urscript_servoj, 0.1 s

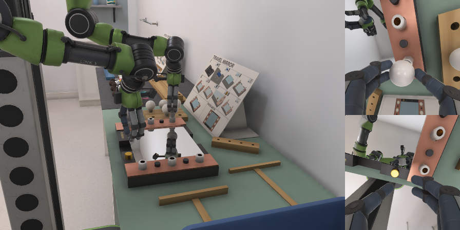R joints -13 -35 112 40 -84 76, 195 -123 132, 0 0 -100, 34 -94 0, 31, tips 0 -24 145, 12 23 146, -12 23 146. L joints -15 -6 88 -24 -81 -91, 403 143 102, -9 -26 -96, 31 91 -27, 37, tips 0 28 145, 12 -26 147, -12 -27 147. Torso joints 837. Base. Camera 90 -908 505, 27 89 -37, 96 -28 3
servoj([-0.2294, -0.6107, 1.9530, 0.6936, -1.4652, 1.3341]) # right
rq_move(193) # right
set_thumb([0.000, -0.024, 0.145]) # right
set_index([0.012, 0.023, 0.146]) # right
set_middle([-0.012, 0.023, 0.146]) # right
servoj([-0.2579, -0.1030, 1.5317, -0.4273, -1.4165, -1.5819]) # left
rq_move(180) # left
set_thumb([0.000, 0.028, 0.145]) # left
set_index([0.012, -0.026, 0.147]) # left
set_middle([-0.012, -0.027, 0.147]) # left
set_torso([0.837])
set_base([0.000, 0.000, 0.0000])

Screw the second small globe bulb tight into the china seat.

servoj([-0.2283, -0.6107, 1.9527, 0.6936, -1.4655, 1.3330]) # right
set_index([0.012, 0.024, 0.146]) # right
servoj([-0.2602, -0.1171, 1.5473, -0.3604, -1.1732, -2.1655]) # left
rq_move(210) # left
set_thumb([0.000, 0.015, 0.142]) # left
set_index([0.012, -0.015, 0.144]) # left
set_middle([-0.012, -0.018, 0.144]) # left
set_base([0.000, 0.000, -0.0003])
